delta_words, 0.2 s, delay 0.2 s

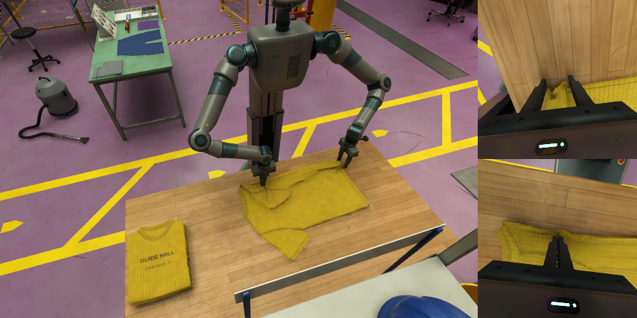R 90 1231 876, 0 100 0, 96 0 28, 3. L 589 1234 1022, 0 100 0, 28 0 -96, 57. Base. Camera 1248, -3 75 66, 100 4 0

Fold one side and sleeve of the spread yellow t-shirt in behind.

R left 1 up 6 away 2 open 3 L right 0 tipaway 0 B500500500
